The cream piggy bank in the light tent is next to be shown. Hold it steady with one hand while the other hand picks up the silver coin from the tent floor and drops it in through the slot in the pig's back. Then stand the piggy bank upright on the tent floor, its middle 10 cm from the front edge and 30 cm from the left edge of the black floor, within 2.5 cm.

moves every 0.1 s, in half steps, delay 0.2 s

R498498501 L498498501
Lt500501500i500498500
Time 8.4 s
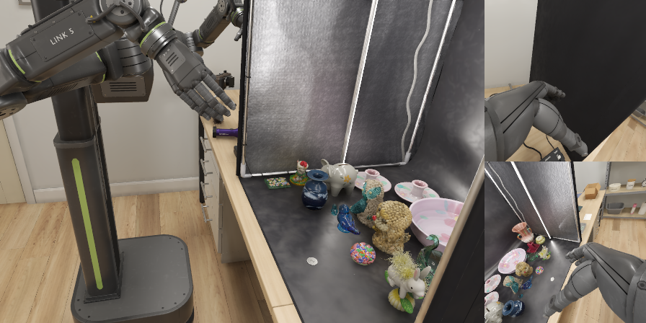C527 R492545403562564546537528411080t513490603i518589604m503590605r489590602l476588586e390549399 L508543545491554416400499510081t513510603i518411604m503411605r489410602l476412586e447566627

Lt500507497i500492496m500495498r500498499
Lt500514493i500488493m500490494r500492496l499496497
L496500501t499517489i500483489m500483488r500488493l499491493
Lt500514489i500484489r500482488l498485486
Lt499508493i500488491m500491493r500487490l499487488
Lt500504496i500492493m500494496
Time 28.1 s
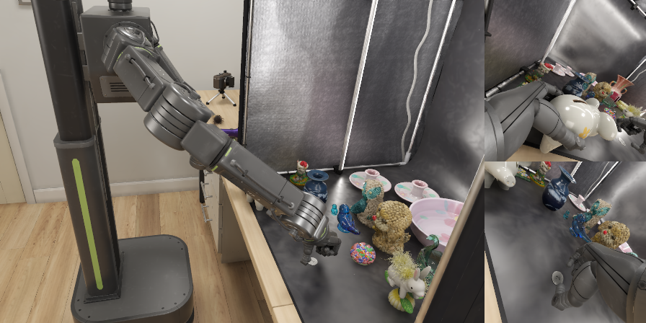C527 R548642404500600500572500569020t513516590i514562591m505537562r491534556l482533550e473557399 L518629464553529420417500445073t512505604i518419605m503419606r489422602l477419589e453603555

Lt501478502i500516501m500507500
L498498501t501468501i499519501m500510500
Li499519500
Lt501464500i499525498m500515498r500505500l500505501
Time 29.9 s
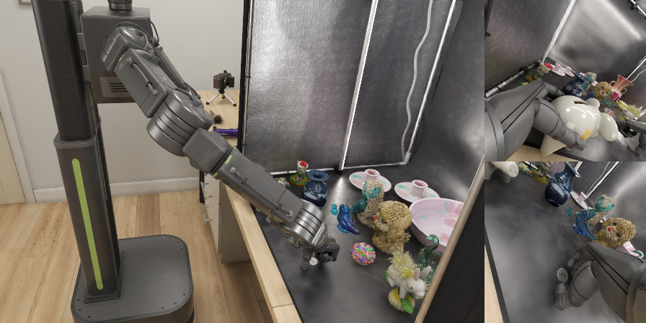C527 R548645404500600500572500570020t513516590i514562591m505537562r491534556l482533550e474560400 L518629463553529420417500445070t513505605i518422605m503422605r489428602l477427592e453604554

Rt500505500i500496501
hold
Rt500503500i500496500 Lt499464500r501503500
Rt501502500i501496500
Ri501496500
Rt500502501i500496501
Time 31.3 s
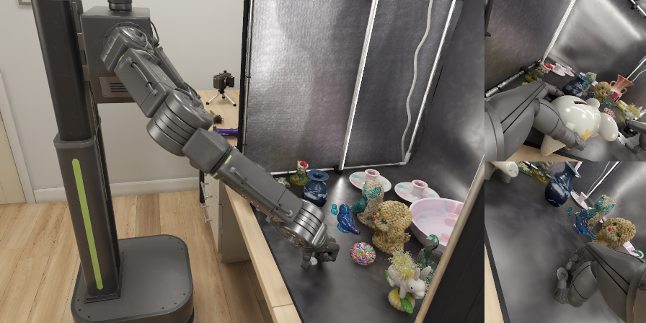C527 R548645404500600500572500569010t514523590i515555591m506536559r492534553l483533548e474560400 L518629463553529420417500445070t513505605i518422605m503422605r490428602l477427592e453604554

hold
R498498501 Lt498464501l501501500
Rm500501499r500501498l500501499
R498496501
R496492501
R496486501
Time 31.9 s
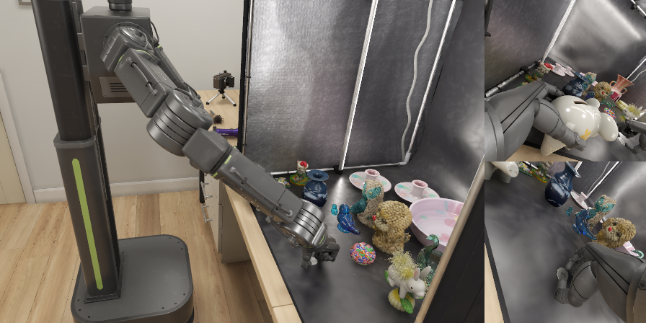C527 R548645404500600500572500570010t514523590i515555591m506537556r492534550l482533546e474560400 L518629463553529420417500445071t512505605i518422605m503422605r490428602l478427591e453604554

R495476504504498499500e491498493
R490468508509494496500e483500489
R480464514519486493500e478506487
R470462518528478489500e474510489
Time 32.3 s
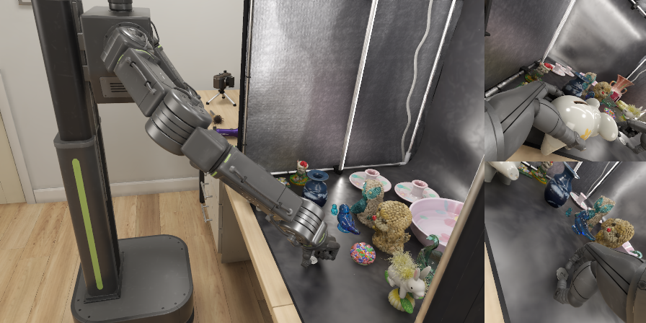C527 R548642404500600501572499570010t514523590i515555591m506537556r492535550l482534545e472559399 L518629463553529420417500445071t512505605i518422605m503422605r490427602l478427591e453604554

R462462523537472486500e477516492
R458462529541470484500e478520493
R453464533540472482500e477518492 Lt498465501m501512500
R447464535538474481500e468516489
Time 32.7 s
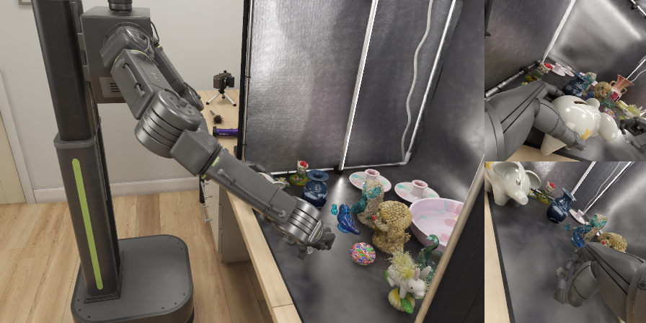C527 R544637407505598517562484577010t514523590i515555591m506537556r492535550l482534545e467560397 L518629463553529420417500445071t512505605i518422605m503422605r490427602l478427591e453604555

R445464536531478481500e457514484
R446464538526482484500e446512482
R448464537520490484500e440506478
R450462537513496484500e433498477
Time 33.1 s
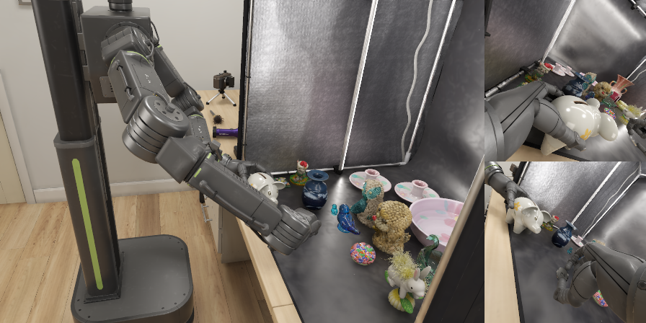C527 R536631414511592537548462579010t514523590i515555591m506537556r492535550l482534545e460562394 L518629463553529420417500445071t512505605i518422605m504422606r490427602l478427591e453604554

R452460536507500484500e427488477
R454462535502504484500e419490480
R454462537499510485500e413508484
R454460541494516483500e389520491
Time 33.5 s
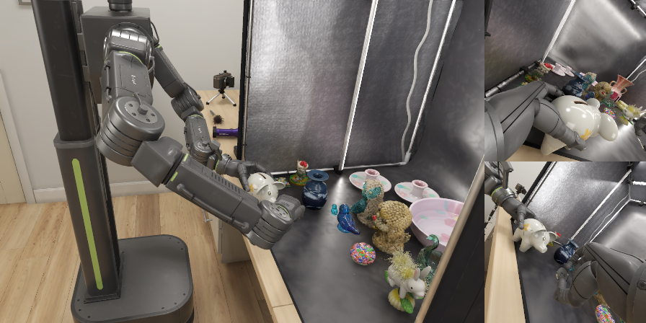C527 R529625420518588544542453578010t514523590i515555591m506537556r492535550l482534545e449560390 L518629463553529420417500445071t512505605i518422605m504422606r490427602l478427591e453604554

R453454546486522482500e380528499
R453450550481528479500t500503499i501496499e376524507
R459448554477532479500t500502499e386512510
R465454554476532481500i500497499e413494508 Lt499466501l499502501
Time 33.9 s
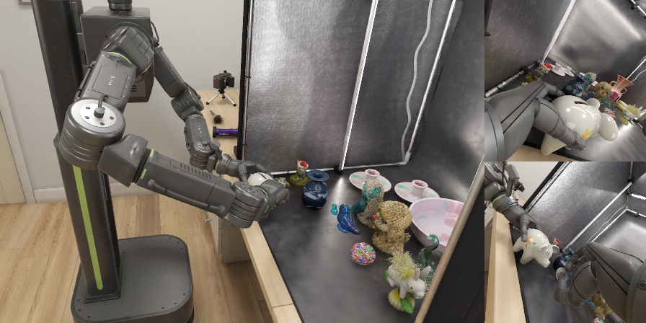C527 R521619427529588538544453576010t514523590i515555591m506537556r492535550l482534545e430563389 L518629463553529420417500445071t512505605i518422605m504422606r490427602l478427591e453604554

R475460552476528483500i500497499m500500501r500500501e438490507
R485468549480524486500l500500501e462496506
R489474545482520488500e477504507 Ll500501500
R496478545483516489500e490514506
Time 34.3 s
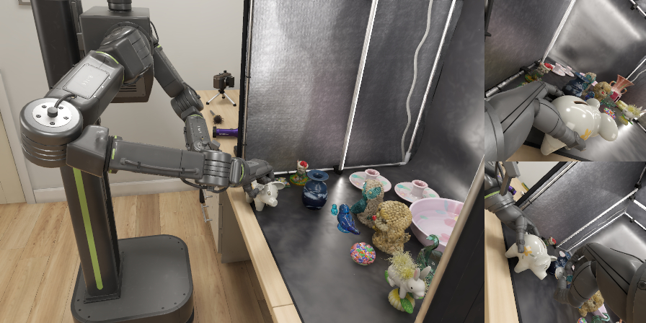C527 R517612435543588519553458574010t514523590i515554591m506537556r492535550l482534545e418562390 L518629463553529420417500445071t512505605i518422605m504422606r490427602l477427592e453603554

R500478549481514490500e492542514
R510480558477512492500e507578525
R521480567476510492500e530592529
R537482578471502496500e580574518
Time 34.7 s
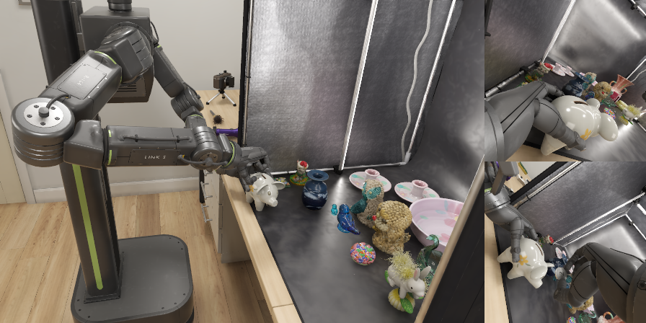C527 R516608442549587506557463573010t514523590i515554592m506537557r492535551l482534546e416568392 L518629463553529420417500445071t513505605i518422605m504422606r490427602l477427592e453604554

R549484588470492501500e626534503
R559488593471480507500e664486491
R564492589474470510500e676448490
R558496572477468513500
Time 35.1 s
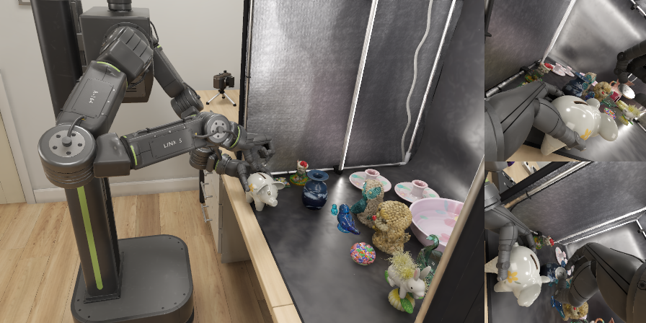C527 R522606455551586492557474578010t514523590i515554592m506537557r492535551l482534546e433577394 L518629463553529420417500444071t512505605i518422605m504422606r490427602l477427592e453604554

R549500554482470514500i501496498
R535500536487476511500t500502499r500500499l501500499
R523500526493482509500m500500499
hold
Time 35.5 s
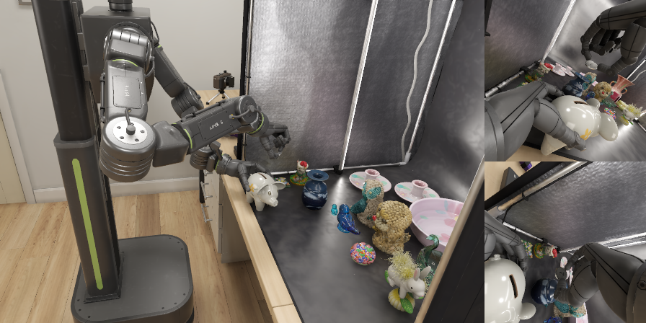C527 R532606467546588489544488589010t514523590i515554591m506537557r492535551l482534546e456570395 L518629463553529420417500445071t513505605i518422605m504422606r490427602l477427592e453604554

R504498509i500497499
Rm500499501
Rr500500501l500500501
R498498501
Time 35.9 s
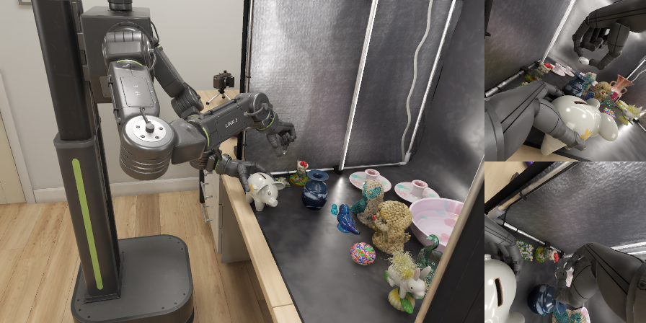C527 R534606469544589489539492592010t514523590i515554591m506537556r492535550l482534545e459571397 L518629463553529420417500445071t513505605i518422605m504422606r490427602l477427592e453604554

Lt498467501m500512499l501502500
R497500499499498498500
R497502499498496494500
R497506497494492485500
R493510494492486473500
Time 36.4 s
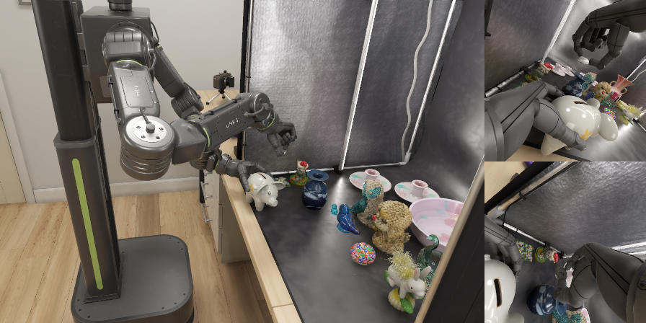C527 R534606469544589490539491592009t514523590i515554592m506536557r492535551l482534546e458571396 L518629463553529420417500445071t512505605i518422605m503422606r490427602l478427591e453604554

R492514490487480460500
R489516489484474448500
R487516488484468442500
R482514488485464439500
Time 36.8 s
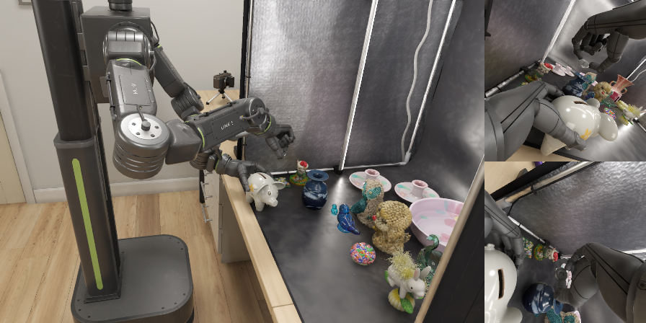C527 R534608468559580489530491595009t514523590i515554592m506536557r492535551l482534546e454569394 L518629463553529420417500445071t512505605i518422605m503422606r490427602l478427591e453604554

R480510486485462439500
R477508485488460440500
R475506484490458442500
R473504485492456445500
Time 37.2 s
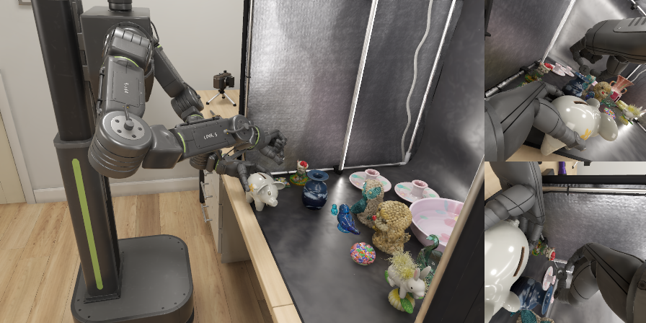C527 R533609466584555498507493599009t514523590i515554592m506536557r492535551l482534546e444568392 L518629463553529420417500445071t512505605i518422605m503422606r490427602l478427591e453604554

R469504486493454449500
R467504487495452453500
R465506486495450459500
R463508487495448464500
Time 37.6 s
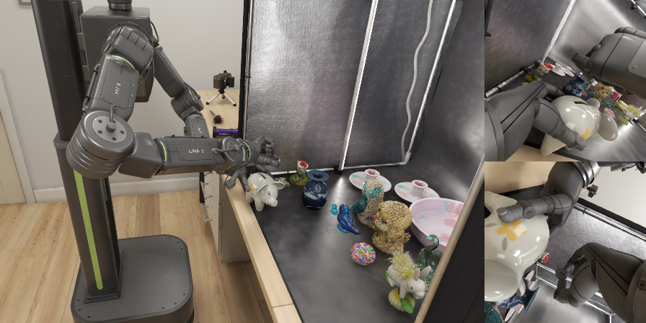C527 R529609464594527519480499598009t514523590i515554592m506536557r492535551l482534546e439567390 L518629463553529420417500445071t512505605i518422605m503422606r490427602l478427591e453604554

R463512487495450470500 Lt498468501i499524499m501512499l500502501
R464518490495454476500i501496498
R471520492496462484500i501495498r500500499
R479520495496472491500m500501499l500500499
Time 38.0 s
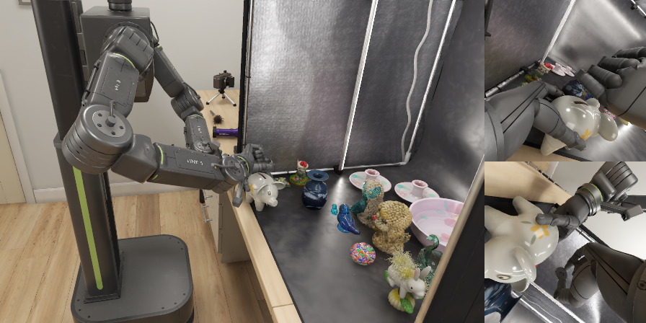C527 R523610463588509546454509588009t514523590i515554592m506536557r492535551l482534546e441564390 L518629463553529420417500445071t512505605i518422605m503422606r490427602l477427592e453604554

R486518497498482494500 Ll500501500
R491516499i501496498
Rt500502499
Rm500499501l500500501
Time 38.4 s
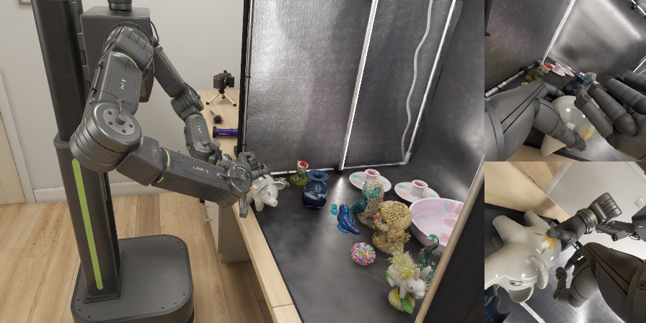C527 R519614462581505559441514579010t514523591i515554591m506537556r492535550l482534545e444564390 L518629463553529420417500445070t512505605i518422605m504422606r490428602l477427592e453604554

R499500503r500500501
hold
hold
hold
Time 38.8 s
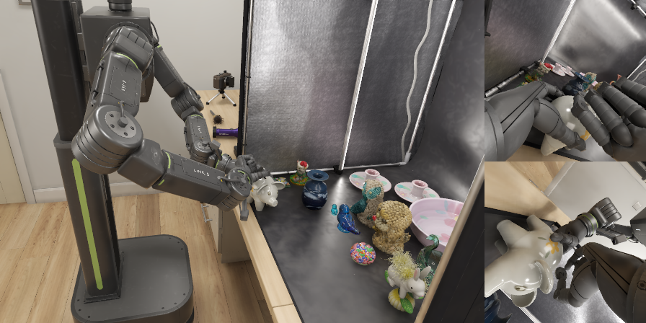C527 R519615462580504560440514579009t514523591i515554591m506536557r492535550l482534546e444565390 L518629463553529420417500445070t512505605i518422605m504422606r490428602l477427592e453604554

R498500501
hold
R497504499
R496506501
R496506501
R496504501
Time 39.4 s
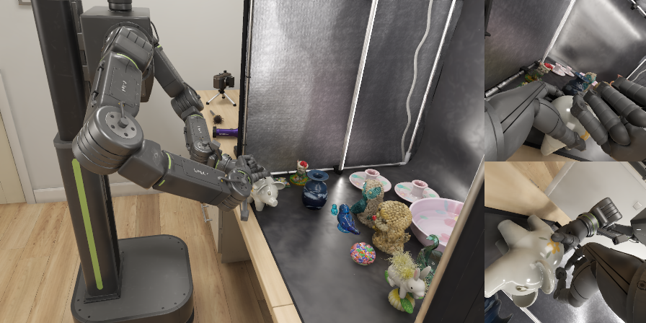C527 R519616462580504560440514579009t514523591i515554591m506536557r492535551l482534546e444566391 L518629463553529420417500445070t512505605i518422605m504422606r490428602l477427592e453604554

R498502501
hold
hold
hold
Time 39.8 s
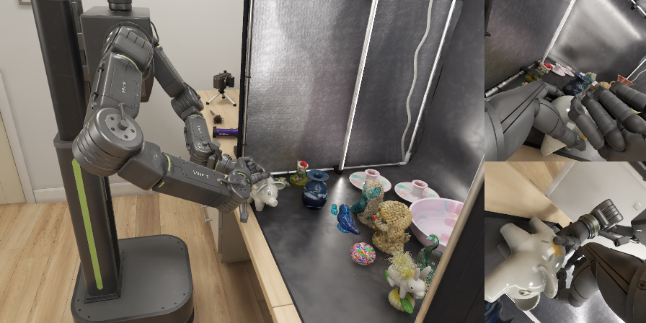C527 R519617462580504560440514579009t514523591i515554591m506536557r492535551l482534546e444566391 L518629463553529420417500445070t512505605i518422605m504422606r490428602l477427592e453604554

hold
R498500501
hold
R498502501
hold
Ri500497499
Rt500501500i500499500
